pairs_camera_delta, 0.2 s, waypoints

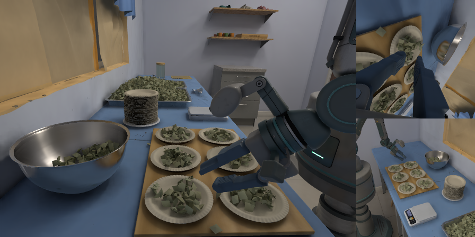R 61 104 400, -69 50 53, -56 -83 6, 24. Base. Camera 342, 3 -94 -33

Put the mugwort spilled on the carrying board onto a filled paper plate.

position x=+0 y=+5 z=-14 rotation rx=-1.2 ry=+5.7 rz=+2.2 grip=+3 | base forward=+0 left=-1 turn_left=+0.0
